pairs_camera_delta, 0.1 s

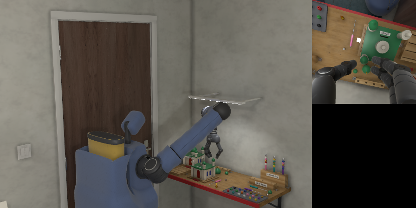R 442 397 3008, 3 98 17, -80 -8 60, 39, tips 0 -31 176, 15 30 178, -15 30 178. Base. Camera 1049, -1 -99 -16

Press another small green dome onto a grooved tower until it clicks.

position x=+4 y=-12 z=+3 rotation rx=-0.7 ry=-15.3 rz=-2.4 grip=+1 thumb thumb_x=+0 thumb_y=+0 thumb_z=+0 index index_x=+0 index_y=+0 index_z=+0 middle middle_x=+0 middle_y=+0 middle_z=+0 | base forward=+0 left=+0 turn_left=+0.0
